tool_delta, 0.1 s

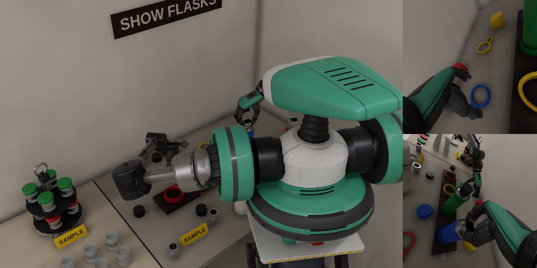R 155 913 1297, -2 100 1, -99 -1 -16, 27, tips 15 25 124, 24 67 125, 6 68 125, -10 43 56, -22 42 51. L -159 1060 1234, 0 100 0, -19 0 -98, 86, tips 15 4 124, 23 -97 126, 6 -97 125, -10 -40 66, -21 -39 60. Base. Camera 1116, -2 60 80, 100 3 0

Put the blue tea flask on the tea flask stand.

R500500501500500500502t500499500i500502500m500502500r499500500l500500500 L500500516501500500496t500499500i500501500m500502500r500500500l500500500 B500500500
